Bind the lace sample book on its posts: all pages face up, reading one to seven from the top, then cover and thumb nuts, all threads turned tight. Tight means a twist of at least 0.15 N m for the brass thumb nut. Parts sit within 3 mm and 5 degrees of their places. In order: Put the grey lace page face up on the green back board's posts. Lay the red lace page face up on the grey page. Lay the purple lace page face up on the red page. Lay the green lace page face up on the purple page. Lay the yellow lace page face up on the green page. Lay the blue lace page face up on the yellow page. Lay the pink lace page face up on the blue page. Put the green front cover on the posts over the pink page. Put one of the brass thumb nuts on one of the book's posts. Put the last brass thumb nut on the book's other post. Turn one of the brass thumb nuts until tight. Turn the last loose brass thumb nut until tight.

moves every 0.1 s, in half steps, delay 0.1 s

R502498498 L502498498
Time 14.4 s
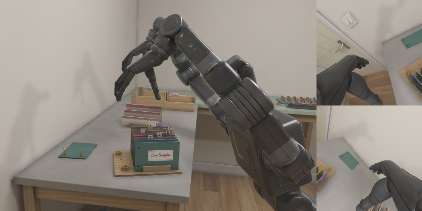C514 R478539560500600500401500485096t515488623i521606624m504606625r487607622l472604602e538544607 L485545459501600500599500515096t515512623i521394624m504394625r487393622l472396602e551536408

R506488500 L506490500e490504503
R510472499500500502500e492490494 L510472499500500502500e480504507
R512452499e487478491 L512452499e479496513
R510442499500500502500e489466487 L510440499500500502500e479486519
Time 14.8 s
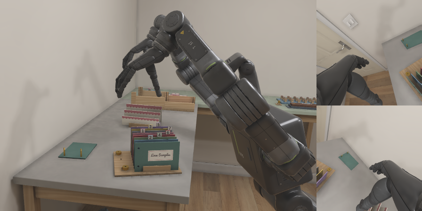C514 R479534560499600500401499485096t515488623i521606624m504606625r487607622l472604602e537542606 L486539459500600500599500515096t515512623i521394624m504394625r487393622l472396602e548536409

R506438498e497454486 L506440500e483478523
R502446498e499454488 L502448498e489476523
R498456498e502458492 L498458496e493478518
R496460498e504458492 L496460496e493478518
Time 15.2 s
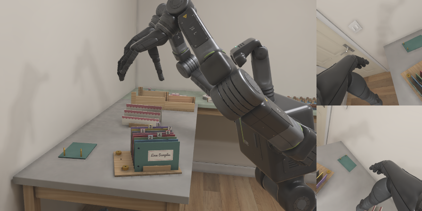C514 R479522561499600500401499485096t515488623i521606624m504606625r487607622l472604602e537532604 L487528459499600500599501515096t515512623i521394624m504394625r487393622l472396602e546531414

R496462496e504460492 L496462498e491482523
R496472496500500498500e500468494 L496472498e489490521
R496488496e498482498 L496490498500500498500e487504517
R496498498e496496500 L496500496e489510511
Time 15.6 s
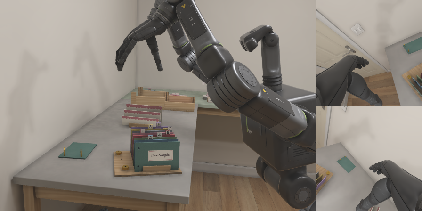C514 R478516560500600500401500485096t515488623i521606624m504606625r487607622l472604602e538525603 L486522459500600500599500515096t515512623i521394624m504394625r487393622l472396602e544528417

hold
hold
hold
hold
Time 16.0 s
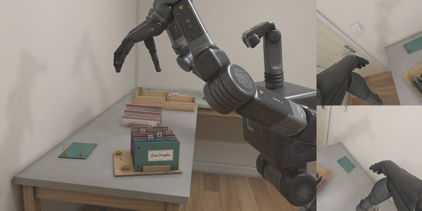C514 R477517560500600500401500485096t515488623i521606624m504606625r487607622l472604602e537526603 L485523459501600500599499515096t515512623i521394624m504394625r487393622l472396602e543529418

R506494498 L506496500
Lr500504501
Li501500500m501500500r500524499l501512505
Li502500500m502500500r501558481l504543504
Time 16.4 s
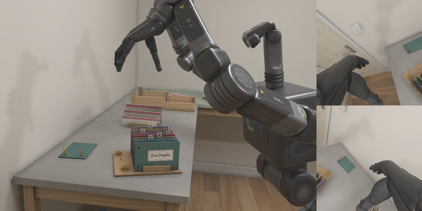C514 R477517560500600500401500485096t515488623i521606624m504606625r487607622l472604602e537526603 L485523459500600500599500515096t515512623i521394624m504394625r488400622l472398603e543529418

Lr502561455l507563481
Li502500500r503540449l506551455
Ll503524457
hold
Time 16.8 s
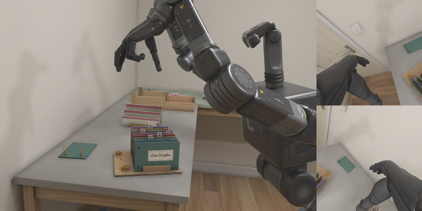C514 R478517560500600500401500485096t515488623i521606624m504606625r487607622l472604602e538526603 L485523459500600500599500515096t515512623i524395624m506394625r490460572l479462569e543529418

Ll500500494
Lr500500496l500500496
Rr500497501
Ri501500500m501500500r500476499l501488505 Lr500500498
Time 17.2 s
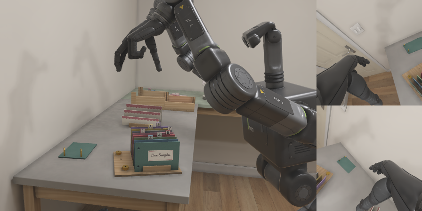C514 R477517560500600500401500485096t515488623i521606624m504606625r487606622l472604602e538526603 L485523459500600500599500515096t515512623i524395624m506394625r490460567l478461561e543529418

Ri502500500m502500500r501442481l505457504 Lr500500499
Rr502439455l507437481
Ri502500500r503460449l506449455
Rl502476457
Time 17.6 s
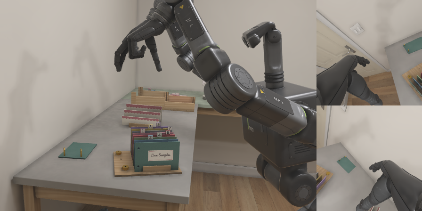C514 R478517560500600500401500485096t515488623i523605624m506606625r489541583l478541587e538526603 L485523459500600500599500515096t515512623i524395624m506394625r490460566l478461560e543529418

Rr501499487l500498476
Rl501500494
R500498498498502502500t500503501i500493501m500496500r500500496l501500496 L504498500t500496501i500507501m500504500
R494502500492504504500t500509501i500488501m500491500e507500510 L506502504500504500500t500491501i500512501m500509500
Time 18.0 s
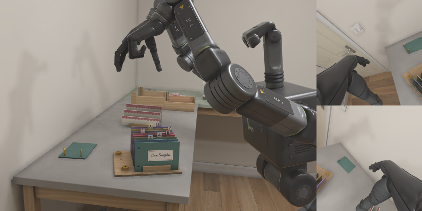C514 R477517560500600499401500485096t515488623i524604625m506606625r490540569l479538562e538526603 L485523459500600500599500515096t515512623i524396625m506394625r490460566l478461560e543529418

R484506503484510509500t500511501i500486501m500488500 L509510512502510502500t500489501i500514501m500512500e503502488
R472512504469516518500t500511501i500488500m500488500 L513518521502518502500t500487500i500512500m500512500e505510480
R464522504457520524500t500511500i500489500m500488500 L518524529502524502500t500488500i500511500m500512500e507512476
R466532504445522525500t500512500i500489500m500488500 L520532537502528502500t500487500i500511500m500512500e505516476
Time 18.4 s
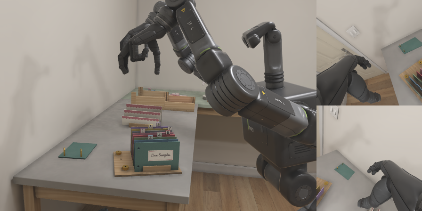C514 R471520560488597480401487497073t515501625i524587626m506591625r490540566l479539560e540532610 L487527463499600501600501504071t515497624i524413626m506409625r490460566l478461560e544531415

R474540501435524526500t500511500i500489500m501488500 L522534541502532504500t500486500i500511500m500512500e507512474
R494544496429520522500t500511500i500488500m501488500 L522534541502532504500t500487500i500512500m500512500e505514476
R516548491427512518500t500511500i500488500m500488500e534552540 L524534539504532502500t500489500i500512500m500512500e499524484
R535554486425506512500t500510500i500494500m500488500e588578567 L524536539504532502500t500491500i500513500m500512500
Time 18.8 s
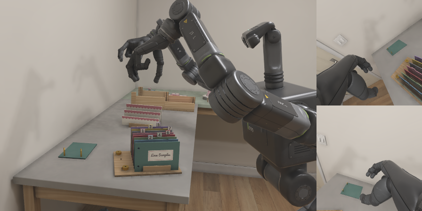C514 R468529558470575441405477520044t515515625i524573626m507576625r490540566l479539560e550549625 L491534472497600502598503481041t515482624i524427626m506424625r490460566l478461560e545534410

R549554483424502508500t500510500i500495500m500495500 L522534539504532502500t500491500i500512500m500512500
R561548485430498504500t500503500m500495500 L522532541502532504500t500491500i500506500m500512500
R559542483442494499500t500504500m500498500 L522538541502532502500t500490500i500505500m500505500
R543528486460494498500t500505499i500497499m500496499l500500499 L520536539502532504500t500497500m500504500
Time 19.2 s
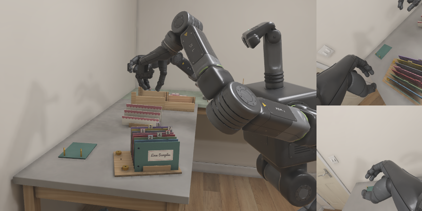C514 R479538555468537413405486529031t515523625i524568626m506568625r490540566l479539560e570559636 L495542481496600505591505459018t515471624i524438626m506438626r490460566l478461560e543541409

R529516488474496497500t500501500i500500499m500499500 L520536539504532504500t500496500
Rt500502500 L520536539504532502500t500496499i499503499m500504499l501500499
R506500496496498500500i500501500 L522534539502532502500t499500500i500500499m501501500l501500500
L522534541502532504500t500499500i500499500
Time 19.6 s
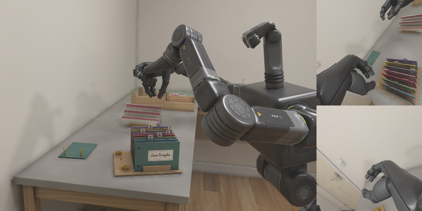C514 R482540553470527409405491529027t515526625i524568625m506567625r490540566l479539559e575560637 L499550490496600507579508439011t515467624i523441625m506440625r490460566l479461560e541548410

Ri500500501 L522534541502532504500m500499500
L520534541504532502500
L522536539504532502500
L522536539502532504500
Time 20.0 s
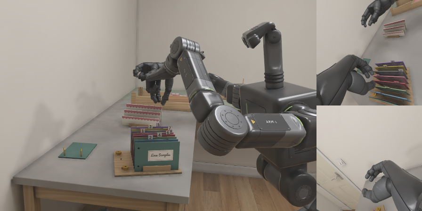C514 R482540553470527408405491529027t515526625i524568626m506567625r490540566l479539559e575560637 L503558499496599510563511423013t515467624i524439626m506439625r490460566l479461560e539556412

L522534541502532504500
L522534541502534502500
L520536539502532502500
L520536541504532504500
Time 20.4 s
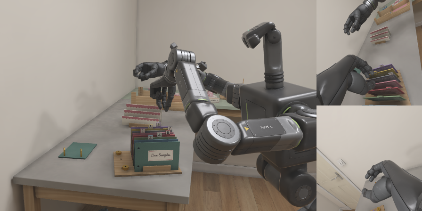C514 R482540553470527408405491529027t515526625i524568626m506567625r490540566l479539559e575560637 L507565508496599512543513410013t515467624i524439626m506439625r490460566l479461560e537563417

L520536539504532504500
R504496498 L520536537502530502500
L518536531502524502500
L513536523502518502500
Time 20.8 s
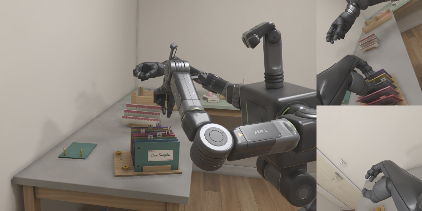C514 R482540553470527408405491529027t515526625i524568626m506567625r490540566l479539559e575560637 L511573516497599515523515404013t515467624i524439626m506439625r490460566l479461560e535570422

L509538512500512502500
L504536504
L504530500
L502520498
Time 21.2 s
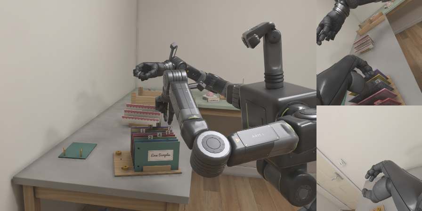C514 R482540553470527408405491529027t515526625i524568626m506567625r490540566l479539559e575560637 L511581518498599515517515403013t515467624i524439626m506439625r490460566l479461560e536575422

L502512498
hold
hold
L502498498
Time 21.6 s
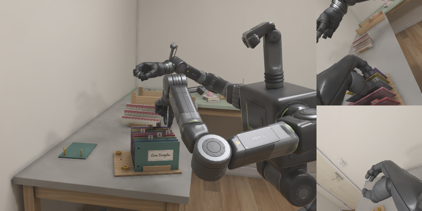C514 R482540553470527408405491529027t515526625i524568626m506567625r490540566l479539559e575560637 L511583518498599515517515403013t515467624i524439626m506439625r490460566l479461560e536576422

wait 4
R504496496 L504496498
hold
L504496498
R502496498
hold
hold
L502500498
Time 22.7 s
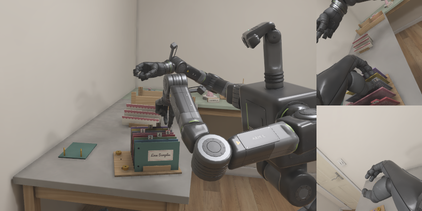C514 R482540553470527408405491529027t515526625i524568626m506567625r490540566l479539559e575560637 L512583518498599515517515403013t515467624i524439626m506439625r490460566l479461560e536576422

L502504498
L502512498
L502516498
L502518498
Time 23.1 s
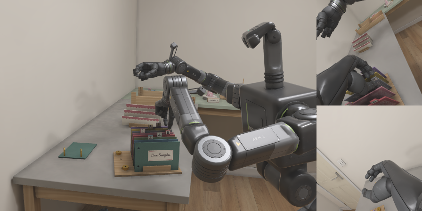C514 R482540553470527408405491529027t515526625i524568626m506567625r490540566l479539559e575560637 L512585518498599515517515403013t515467624i524439626m506439625r490460566l479461560e537578422

L502518498
L502516498
L502512496502500500500
L502506498
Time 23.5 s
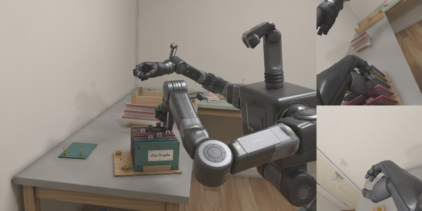C514 R482540553470527408405491529027t515526625i524568626m506567625r490540566l479539559e575560637 L511589518498599515517516403013t515467624i524439626m506439625r490460566l479461560e537580421

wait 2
L502498498
hold
Lt500496500i500505500m500503500
Lt500495500i500506500m500504500
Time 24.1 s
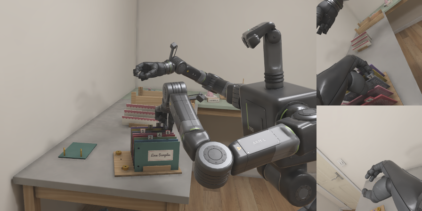C514 R482540553470527408405491529027t515526625i524568626m506567625r490540566l479539559e575560637 L511589518498599516517516403012t515467624i524440626m506440625r490460566l479461560e538581421

Lt500495500i500506500m500504500
Lt500495500i500507499m500505500
Lt500496500m500505500
Lt500499500i500502500m500505500
